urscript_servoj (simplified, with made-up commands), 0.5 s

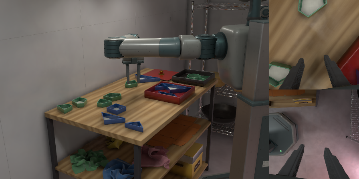R joints 126 65 -109 132 -70 90 32, 421 -319 228, 0 0 -100, 55 -84 0, 52. L joints 91 80 -94 113 -91 87 32, 479 499 86, 0 0 -100, -1 -100 0, 52. Torso joints 627. Base. Camera -1235 878 637, 92 -21 -33, -22 -97 -1
right: servoj([2.1936, 1.1277, -1.9088, 2.3115, -1.2268, 1.5639, 0.5580])
right: rq_move(151)
left: servoj([1.5939, 1.3944, -1.6422, 1.9707, -1.5828, 1.5236, 0.5651])
left: rq_move(151)
set_torso([0.627])
set_base([0.000, 0.000, 0.0000])

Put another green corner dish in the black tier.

right: servoj([2.1929, 1.1265, -1.9093, 2.3103, -1.2276, 1.5642, 0.5577])
left: servoj([1.5578, 1.5718, -1.6094, 1.8378, -1.5855, 1.5240, 0.2562])
set_base([0.000, 0.000, -0.0002])
